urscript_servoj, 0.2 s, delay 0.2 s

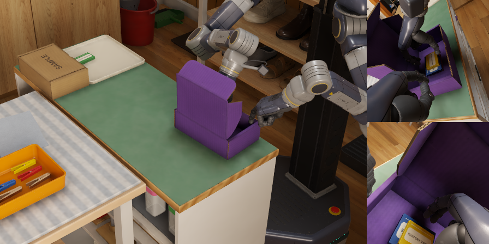R joints -9 59 -56 84 18 -96 55, 496 111 897, 0 0 -100, 98 18 0, 59, tips 15 10 124, 24 84 125, 6 83 125, -10 41 63, -21 39 59. L joints 63 58 -50 98 82 -102 -39, 443 279 939, -2 3 -100, -47 88 3, 0, tips 33 -78 94, 29 -110 121, 5 -41 63, -10 -38 59, -22 -37 55. Torso joints 509. Base. Camera 1424 1235 1954, -47 -65 -59, -82 57 1
servoj([-0.1639, 1.0280, -0.9707, 1.4737, 0.3177, -1.6822, 0.9657]) # right
rq_move(100) # right
set_thumb([0.015, 0.010, 0.124]) # right
set_index([0.024, 0.084, 0.125]) # right
set_middle([0.006, 0.083, 0.125]) # right
set_ring([-0.010, 0.041, 0.063]) # right
set_little([-0.021, 0.039, 0.059]) # right
servoj([1.0985, 1.0141, -0.8765, 1.7030, 1.4395, -1.7837, -0.6891]) # left
rq_move(255) # left
set_thumb([0.033, -0.078, 0.094]) # left
set_index([0.029, -0.110, 0.121]) # left
set_middle([0.005, -0.041, 0.063]) # left
set_ring([-0.010, -0.038, 0.059]) # left
set_little([-0.022, -0.037, 0.055]) # left
set_torso([0.509])
set_base([0.000, 0.000, 0.0000])

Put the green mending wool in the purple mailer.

servoj([-0.0627, 1.0352, -0.9448, 1.7406, 0.3769, -1.8966, 0.9623]) # right
rq_move(98) # right
set_ring([-0.010, 0.041, 0.065]) # right
servoj([1.0975, 1.0155, -0.8758, 1.7035, 1.4402, -1.7842, -0.6873]) # left
set_index([0.029, -0.109, 0.121]) # left
set_base([0.000, 0.000, -0.0002])
